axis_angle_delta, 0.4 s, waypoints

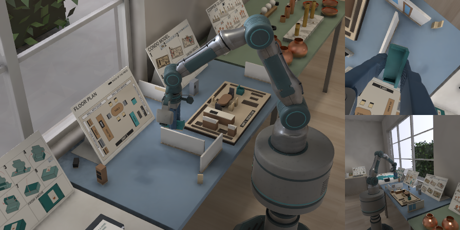R 467 259 189, 0 2 -100, -24 97 2, 37. Base. Camera -416 1711 1463, 42 -69 -58, -86 -52 -1

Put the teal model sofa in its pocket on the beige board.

position: -3.6 -15.0 1.0; rotation: 0.09 0.22 -0.97 3.4; gripper: 3.1
